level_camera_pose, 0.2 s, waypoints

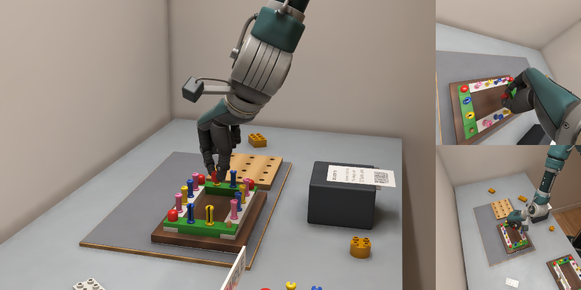R -3 342 860, 0 100 1, -50 0 86, 4, tips 14 34 125, 15 60 126, 7 44 64, -10 42 58, -22 41 52. Base. Camera 443, 0 33 95, 100 0 0
R499586465500600501450500586004t500500500i500500500m500500500r500500500l500500500 B500500500

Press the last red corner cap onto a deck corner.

R503586450501600500450500586000t501508498i501493498r500499500l501499501
